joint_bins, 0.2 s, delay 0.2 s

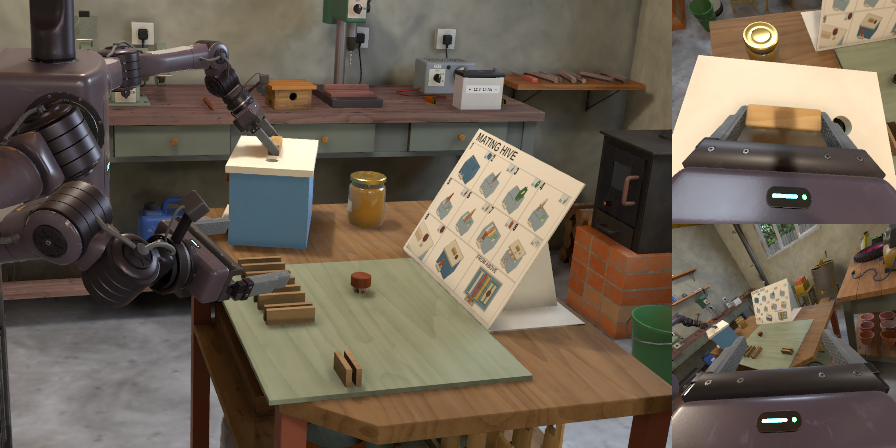R joints 116 134 -91 102 -66 59 -115, 322 -504 372, 76 63 -15, 56 -76 -34, 110. L joints 82 78 -78 41 -63 27 -134, 537 689 222, 65 -16 -74, -23 -97 0, 99. Torso joints 817. Base. Camera 175 -1636 792, 21 93 -31, 98 -21 5

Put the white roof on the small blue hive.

128 128 128 128 128 128 128 255 128 127 128 127 128 128 127 255 128 128 128 128
